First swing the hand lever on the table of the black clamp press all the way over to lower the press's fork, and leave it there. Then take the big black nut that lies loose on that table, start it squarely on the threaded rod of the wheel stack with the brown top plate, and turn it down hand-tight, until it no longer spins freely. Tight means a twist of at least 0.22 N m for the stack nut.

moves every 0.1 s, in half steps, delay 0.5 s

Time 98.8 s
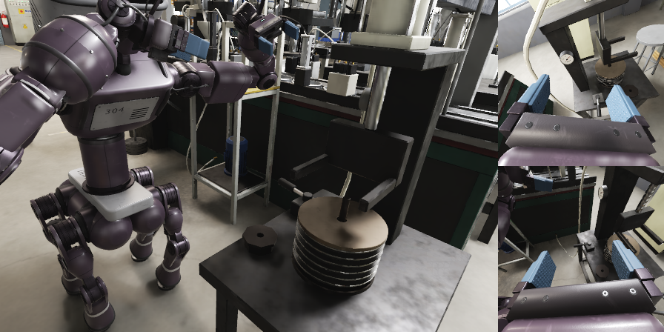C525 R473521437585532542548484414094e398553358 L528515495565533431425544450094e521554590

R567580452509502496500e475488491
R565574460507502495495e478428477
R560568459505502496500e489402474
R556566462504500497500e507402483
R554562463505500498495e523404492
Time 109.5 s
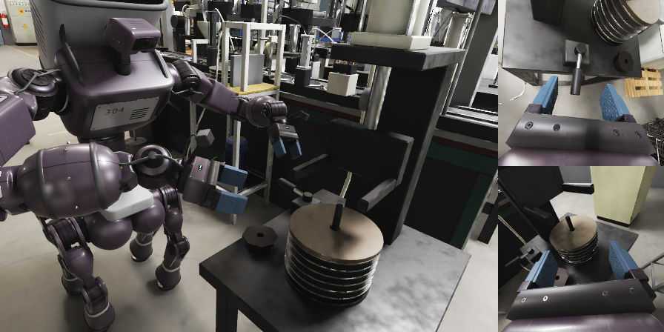C525 R500576381596528498497504400086e373567353 L540607491525566429422469445070e495597601

R418458479501518519500 L507520479
R443470483501512514500 L505512487
R472484489500508509500 L502506492
L500502496
R500498500
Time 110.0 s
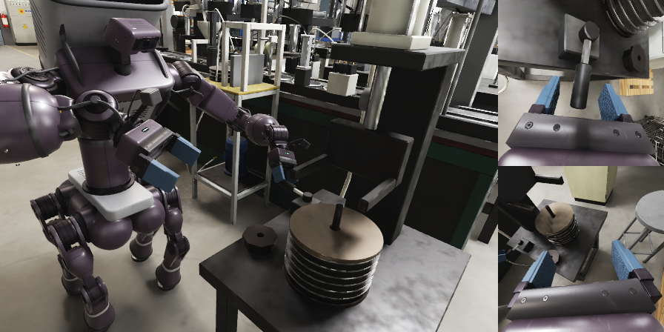C525 R472562374585548480476502403093e352545353 L540626483519567428426462445065e495607594

hold
L500500500
hold
hold
hold
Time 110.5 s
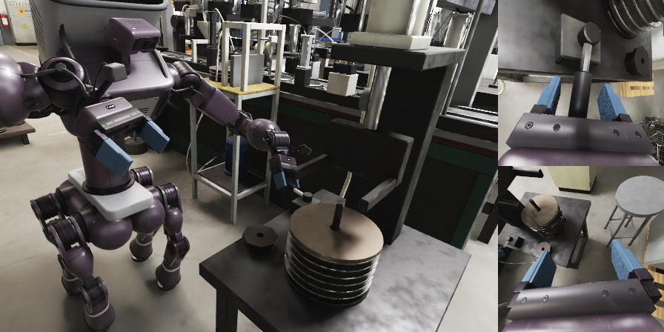C525 R459556371577557472466499406093e342537355 L541629479519567428426461445062e496609590

L480494487500484513476
L463492471499468527474
L459494458500458534500
L464500449499454536500
L467500435497452535500
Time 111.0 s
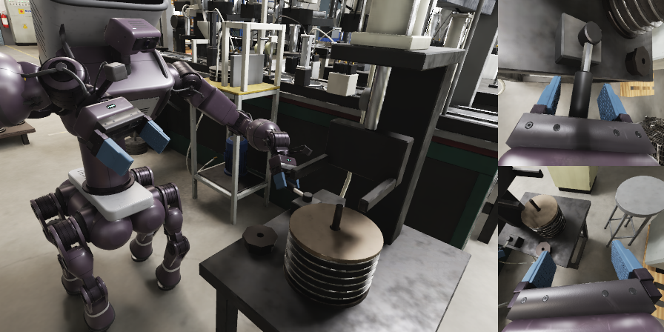C525 R459555370577557472466499406093e342537355 L541629479519567428426461445062e496609590

L475494423496450534500
L488488416495450531500
L498488415497450530500
L506488421498458526500
L512488431497468519506
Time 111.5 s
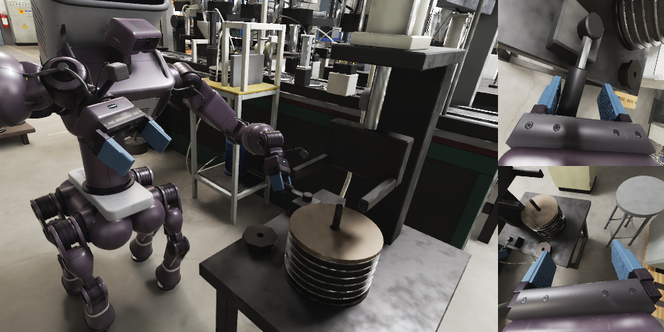C525 R460555371577557471466499406093e342537355 L535630474522572434453449428054e494619581

L510486451497484510500
hold
L506488472496498498490
L506488472495500497492
hold
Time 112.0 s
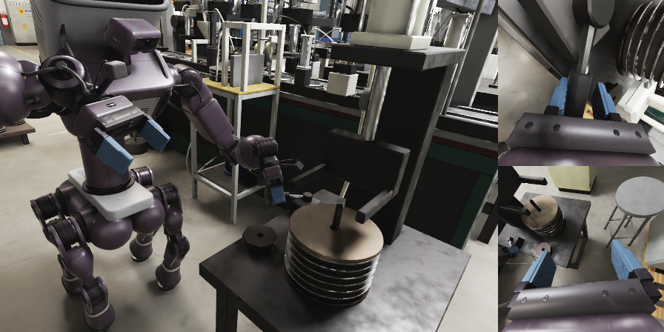C525 R459555371577557471466499406093e342536355 L532631457527578444501442419041e492632556

hold
L505486469
hold
hold
hold
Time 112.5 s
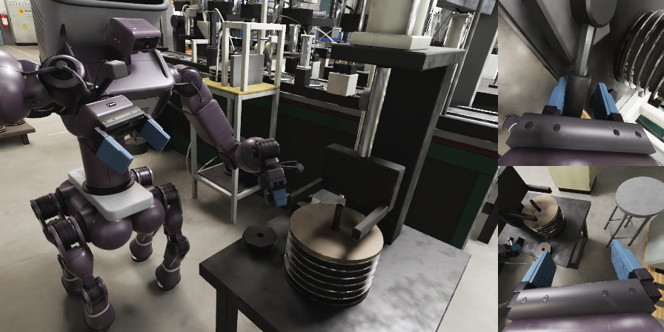C525 R459555371577557471466499406093e342536355 L532631455527580447510443419044e492633551

hold
hold
hold
hold
hold
